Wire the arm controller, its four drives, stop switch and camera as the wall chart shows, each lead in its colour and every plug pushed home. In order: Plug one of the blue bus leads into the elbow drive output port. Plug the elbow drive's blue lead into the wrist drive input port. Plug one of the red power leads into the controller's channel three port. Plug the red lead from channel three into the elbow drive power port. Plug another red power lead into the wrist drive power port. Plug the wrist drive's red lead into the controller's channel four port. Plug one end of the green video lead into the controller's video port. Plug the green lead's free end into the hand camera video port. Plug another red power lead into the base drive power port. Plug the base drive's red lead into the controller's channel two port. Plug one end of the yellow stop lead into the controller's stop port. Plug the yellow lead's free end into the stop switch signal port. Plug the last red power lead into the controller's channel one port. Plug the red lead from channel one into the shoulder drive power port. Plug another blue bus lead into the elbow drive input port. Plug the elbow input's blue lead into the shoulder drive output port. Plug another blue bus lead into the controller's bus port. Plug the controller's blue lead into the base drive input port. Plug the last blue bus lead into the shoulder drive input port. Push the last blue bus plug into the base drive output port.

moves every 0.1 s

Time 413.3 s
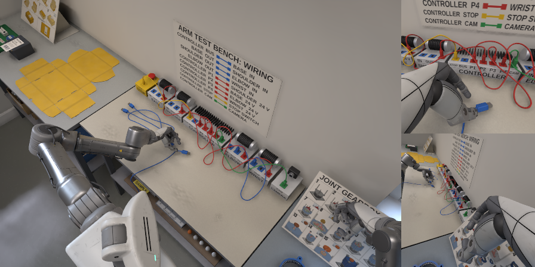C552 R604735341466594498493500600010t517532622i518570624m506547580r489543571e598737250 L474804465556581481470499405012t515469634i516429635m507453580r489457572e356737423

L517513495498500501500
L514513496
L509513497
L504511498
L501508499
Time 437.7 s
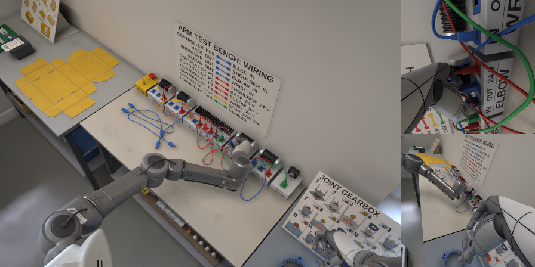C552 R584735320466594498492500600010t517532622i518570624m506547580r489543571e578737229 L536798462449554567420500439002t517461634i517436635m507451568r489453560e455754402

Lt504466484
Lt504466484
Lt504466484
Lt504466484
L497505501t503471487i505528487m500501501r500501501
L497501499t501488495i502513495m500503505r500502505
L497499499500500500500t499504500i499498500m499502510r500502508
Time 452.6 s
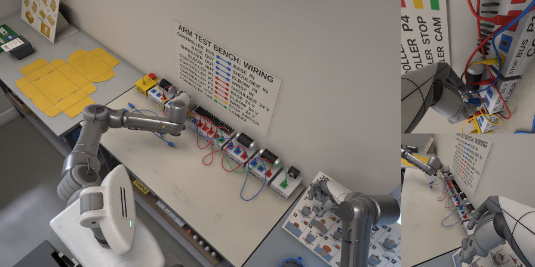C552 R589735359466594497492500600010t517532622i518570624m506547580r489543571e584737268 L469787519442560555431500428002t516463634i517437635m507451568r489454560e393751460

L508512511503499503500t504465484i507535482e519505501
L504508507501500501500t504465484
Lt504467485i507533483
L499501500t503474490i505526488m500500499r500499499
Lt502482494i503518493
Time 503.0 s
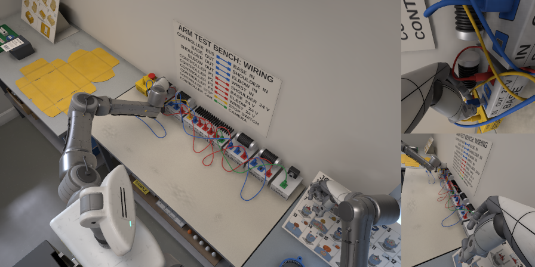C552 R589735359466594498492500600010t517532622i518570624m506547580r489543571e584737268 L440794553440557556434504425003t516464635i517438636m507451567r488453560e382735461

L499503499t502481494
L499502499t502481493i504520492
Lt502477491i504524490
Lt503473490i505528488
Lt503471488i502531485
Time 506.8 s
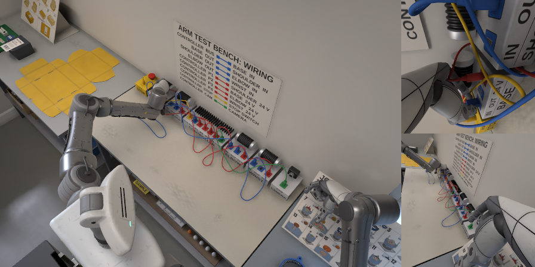C552 R589735359466594497492500600055t510501634i516598636m506547581r489543571e584737268 L439797553440556557434504425005t516465634i517435635m507452574r489455567e383737461

Rt502509500i500490500 L499495498i498491500m500500502
Rt501509500i500490500 L502492497t500502500m499500502
Rt502510500i500489500 L505489493i499495500m499500502
Rt502510500i500489500 L506482489t500499500i500501500m500500502
Rt501509500i500489500 L505475485m500500502
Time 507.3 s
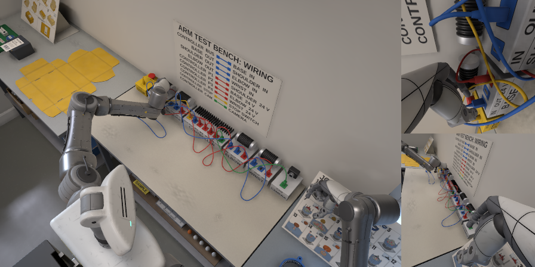C552 R589735359466594497492500600031t513516634i516581636m506547580r489543571e584737268 L441792550440556557433504425014t515470634i516427635m507453578r489457571e381734461

Rt501508500i500494500 L500468481498501498500i500503500m500500502
Rt501508500i500494500 L493463477494502494500i500502500
Rt502509500i500495500 L490462475491503491500e470466492
Rt500503499i500492498m500500499 L493465472488505488500
Rt501517495i503479493m500500497r500500498 L497470470486505487500
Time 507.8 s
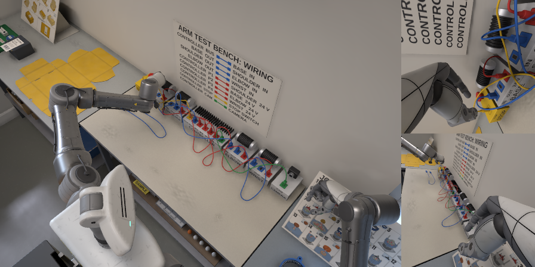C552 R589735359466594498492500600014t515528634i517570635m506547580r489543571e584737268 L439774537451570552430504429012t515469634i516429635m507453580r489457571e367718457

Rt500501500i500501500m501500500r500500501 L498474471486505488500
Rt500501500i500501501m500500501r500500501 L499476473486506488500
Rt500510498i501494498m500500498r500500498 L500477474486506488500
Rt500498501i499505501m500500501r500500499 L500478474485506488500
Rm500500501r500500501 L499479474484506488500
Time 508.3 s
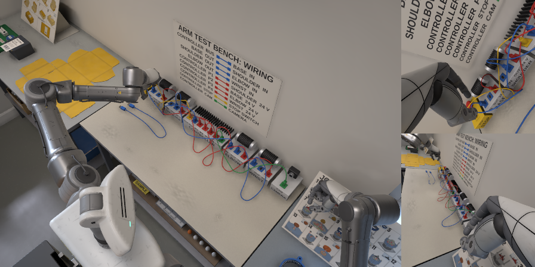C552 R589735359466594497492500600000t517539632i518559632m507547578r489543570e584737268 L440764523471588538424503436012t515469634i516429635m507453580r489457571e354705449

L500479475484505489500
Rr500500501 L500480475485505489500
L501480475485506489500
L500481475484506490500
L501480475483506490500
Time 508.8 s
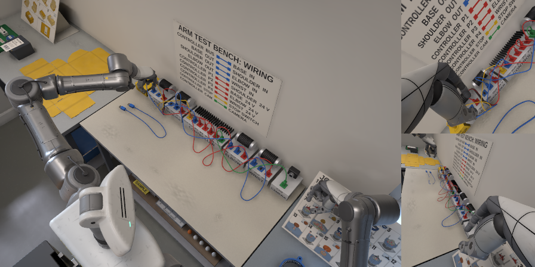C552 R589735359466594497492500600011t515531634i517570635m507547580r489543572e584737268 L441753507495599511417501445012t515469634i516429635m507453580r489457571e347697442

L501480474483505490500
L502478472483505491500
L502478470483506491500
L503478469484506491500
L503477469486505493500
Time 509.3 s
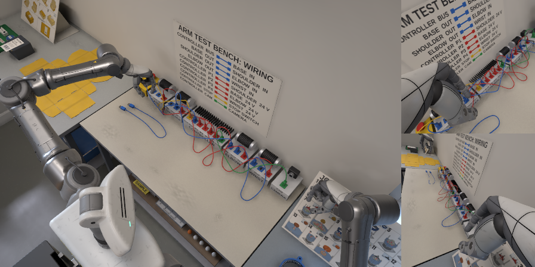C552 R589735359466594497492500600011t515531634i517570635m507547580r489543572e584737268 L443742490511597480411501454012t515469634i516429635m507453580r489457571e344692437

L503480472489504495500
L503483476493502497500
L502489483496501499500
L500495492
hold
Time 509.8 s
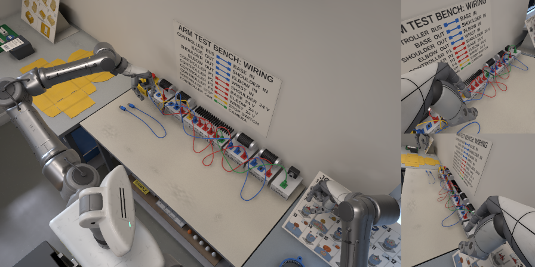C552 R589735359466594498492500600011t515531634i517570635m507547580r489543572e584737268 L445735479514594469410500457012t515469634i516429635m507453580r489457571e342691435

L499499500
hold
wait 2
L500499498
hold
hold
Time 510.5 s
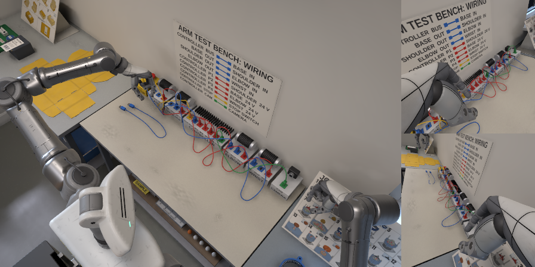C552 R589735359466594497492500600011t515531634i517570635m507547580r489543572e584737268 L445735479514594469410500457012t515469634i516429635m507453580r489457571e342691435

L500499499
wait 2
B500504500
B500511500
R497499500 B500519500
B500526500
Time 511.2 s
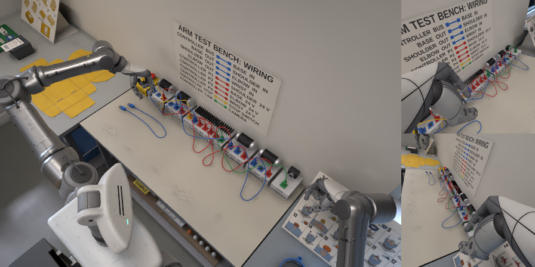C552 R586736362466594498492499600011t515531634i517570635m507547580r489543572e580737271 L442734482514594469410499457012t515469634i516429635m507453580r489457571e339691438

B499534499
B499541499
L498499500500500499500 B499546500
L498499500 B500552500
L498500500 B500557499
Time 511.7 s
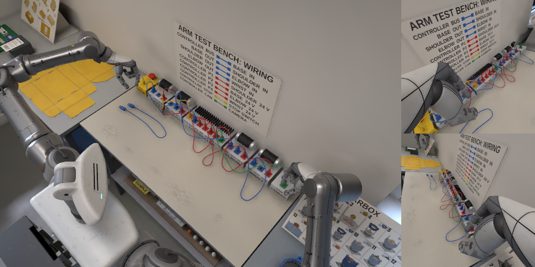C552 R570735375466594498492500600011t515531634i517570635m507547580r489543572e563737286 L427735496515594469410500457012t515469634i516429635m507453580r489457571e322691454

B499562499
B499565500
B499567500
B499569499
B499570499
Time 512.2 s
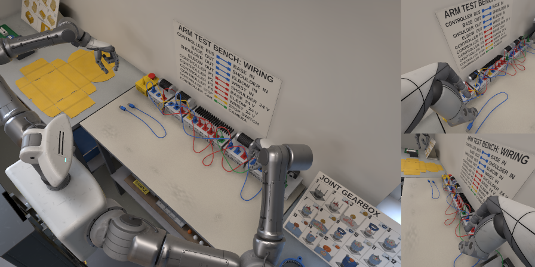C552 R544735399466594498492500600011t515531634i517570635m507547580r489543572e536737310 L401735520515594469409500457012t515469634i516429635m507453580r489457571e295691478

B499569500
B499569500
B499568499
B499565499
B499561500
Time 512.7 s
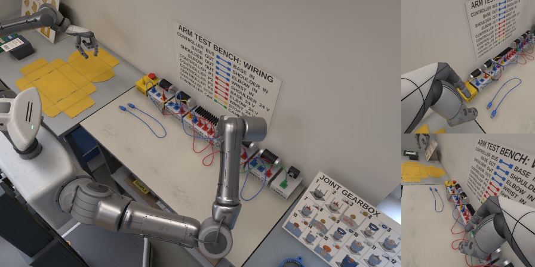C552 R513735427466594498492500600011t515531634i517570635m507547580r489543572e508737335 L370735548515594469409500458012t515469634i516429635m507453580r489457571e268691504

B500556500
B500551499
B499546499
B499540500
B500533500
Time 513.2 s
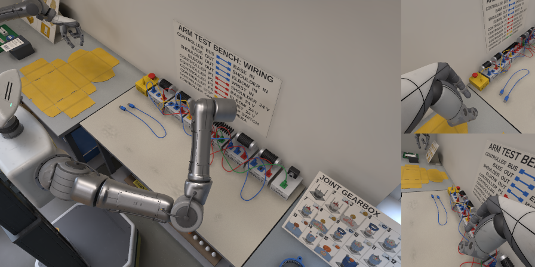C552 R495735444466594498493500600011t515531634i517570635m507547580r489543572e488737353 L352735565515594469409500458012t515469634i516429635m507453580r489457571e248691522

B500526500
B499518500
B500510500
hold
hold
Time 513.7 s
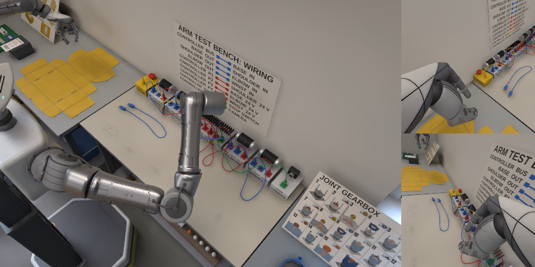C552 R487735451466594498493500600011t515531634i517570635m507547580r489543572e481737359 L344735572515594469409500458012t515469634i516429635m507453580r489457571e241691528

hold
hold
hold
R499499500
R499502503499502500500
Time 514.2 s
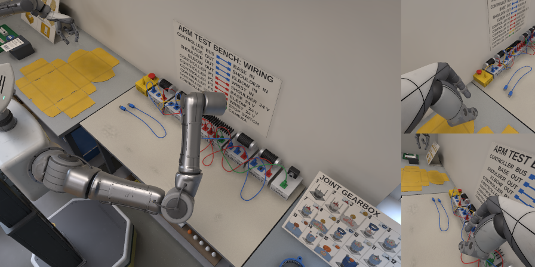C552 R487735451466594498493500600011t515531634i517570635m507547580r489543572e482737359 L345735572515594469409500458012t515469634i516429635m507453580r489457571e242691528

R499507511497506501500
R498513521496510502500
R495518531495513502500e503503519
R492523540494517501500e503502522
R488527548494520500500e503502527
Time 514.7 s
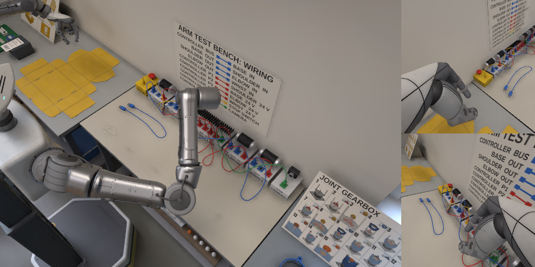C552 R486742462463593496510508599011t515531634i517570635m507547580r489543572e483738367 L345735572515594469409500458012t515469634i516429635m507453580r489457571e242691528

R483529554496522500500e503501532
R478530558498522499500e502502533
R470530560501521498500e501500535
R462528560504520498500e499500537
R454525557508517498500e497500539
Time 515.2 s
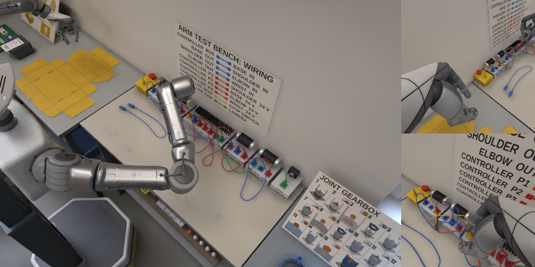C552 R472760498463593507550513586012t515531634i517570635m507547580r489543572e484737386 L345735572515594469409500458012t515469634i516429635m507453580r489457571e242691528

R445523552510513499500e496498538
R438522544511508501500e495496537
R435521535512504503500e494494535
R434519525511502505500e494494530
R436518515510499506500e493494528
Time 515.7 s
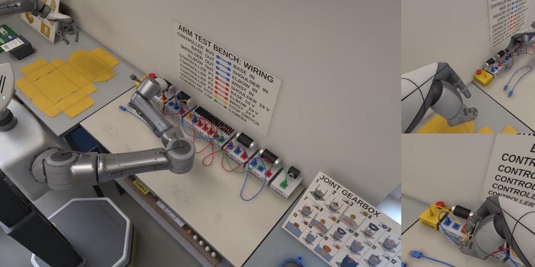C552 R439772522463588528561501579012t515531634i517570635m507547580r489543572e481734406 L345735572515594469409500458012t515469634i516429635m507453580r489457571e241691528

R440516507508497506500e494494523
R449515500505496507500e494494520
R459513496503496506500e495494516
R472509495502497505500e496497511
R483504496501498503500e498498506
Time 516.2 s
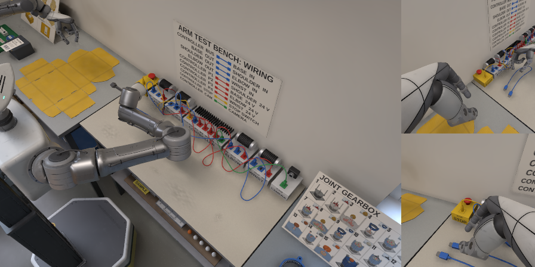C552 R414780523453582533557500582012t515531634i517570635m507547580r489543572e479731416 L345735572515594469409500458012t515469634i516429635m507453580r489457571e242691528

R493501497e499499503
Re500498501
hold
hold
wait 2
R501499499
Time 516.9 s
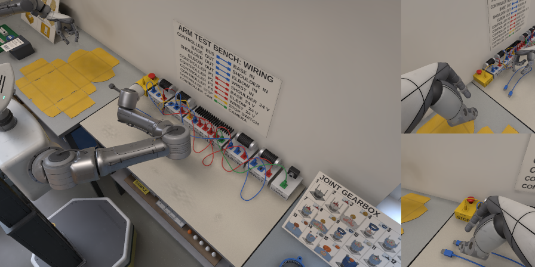C552 R412780523451581533556500583012t515531634i517570635m507547580r489543572e478730416 L345735572515594469409500458012t515469634i516429635m507453580r489457571e242691528

hold
hold
hold
R498507499
R496517501
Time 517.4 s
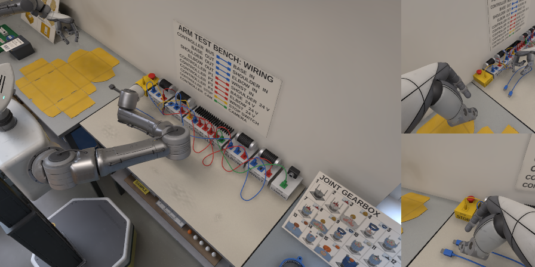C552 R412782523452581533556500583012t515531634i517570635m507547580r489543572e478731417 L345735572515594469409500458012t515469634i516429635m507453580r489457571e242691528

R495524502
R494527502
R494528502e493526504
R494527502501500501500e493523503
R495523501
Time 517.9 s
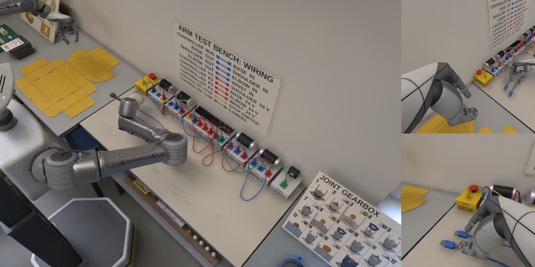C552 R408798525451581533556500583012t515531634i517570635m507547580r489543572e475744419 L345735572515594469409500458012t515469634i516429635m507453580r489457571e242691528

R496518501
R498510500
hold
hold
hold
R495503502
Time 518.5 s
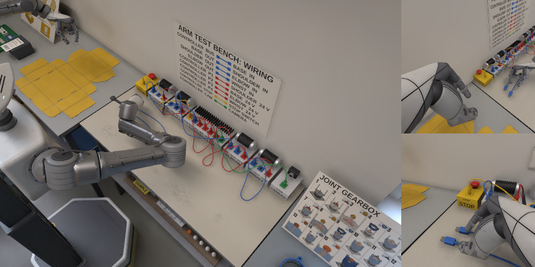C552 R408802526451580533556500583012t515531634i517570635m507547580r489543572e473749419 L345735572515594469409500458012t515469634i516429635m507453580r489457571e241691528

R489507506499500500500
R485510509498501501500
R484512509
R488514507e489511512
R492513504500500500500
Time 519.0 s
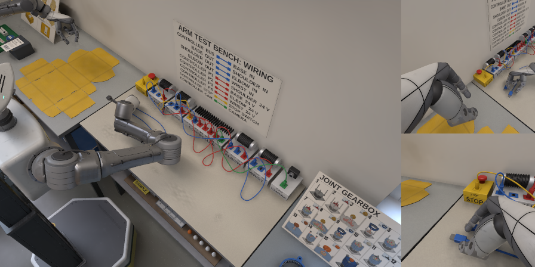C552 R401808530450581532557502582012t515531634i517570635m507547580r489543572e468755425 L344735572515594469409500458012t515469634i516429635m507453580r489457571e242691528

R495510501
R497508500
hold
R500500499
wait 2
Rt501503500i500498500
